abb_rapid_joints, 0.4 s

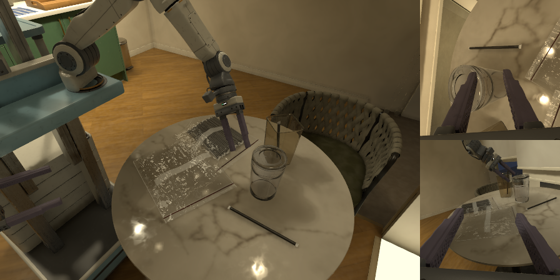R joints 40 53 138 71 82 7, 567 -126 973, 34 94 -7, 89 -35 -29, 80. L joints 24 44 100 77 36 6, 834 278 933, 57 -37 -74, -82 -19 -54, 40. Torso joints 713. Camera 1072 -223 1411, -43 63 -64, 83 56 0
T_ROB_R: MoveAbsJ [39.6,53.0,137.7,71.5,82.5,6.6], vmax, fine, tool0;
T_ROB_R: g_MoveTo 80.0;
T_ROB_L: MoveAbsJ [23.7,43.8,99.8,76.6,35.5,5.5], vmax, fine, tool0;
T_ROB_L: g_MoveTo 39.6;
Set_torso [713.3];

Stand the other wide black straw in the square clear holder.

T_ROB_L: MoveAbsJ [9.3,45.9,95.2,45.2,26.2,3.1], vmax, fine, tool0;
